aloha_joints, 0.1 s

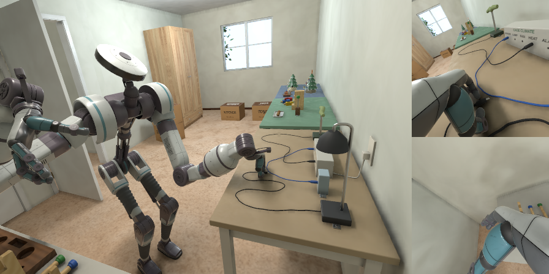R joints 26 72 48 136 -110 96 -48, 552 -473 428, 75 46 -48, 28 -87 -42, 119, tips 21 -14 152, 30 130 154, 6 130 155. L joints 58 -12 6 101 -59 -115 79, 718 298 -2, 16 5 -99, 31 -95 0, 13, tips 24 -35 133, 26 -81 135, 9 -54 93. Torso joints 383. Base. Camera 1152 -624 609, -61 71 -35, 78 62 -11
[1.009, -0.208, 0.100, 1.764, -1.032, -2.011, 1.378, 0.11, 0.024, -0.035, 0.133, 0.026, -0.081, 0.135, 0.009, -0.054, 0.093, 0.456, 1.255, 0.845, 2.381, -1.927, 1.680, -0.841, 1.00, 0.021, -0.014, 0.152, 0.030, 0.130, 0.154, 0.006, 0.130, 0.155, 0.383, 0.000, 0.000, 0.000]

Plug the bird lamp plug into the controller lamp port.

[1.006, -0.208, 0.103, 1.759, -1.027, -2.006, 1.383, 0.11, 0.024, -0.035, 0.134, 0.025, -0.081, 0.136, 0.009, -0.054, 0.093, 0.456, 1.257, 0.844, 2.381, -1.927, 1.679, -0.840, 1.00, 0.021, -0.014, 0.152, 0.030, 0.130, 0.154, 0.006, 0.130, 0.155, 0.383, 0.000, 0.000, 0.000]
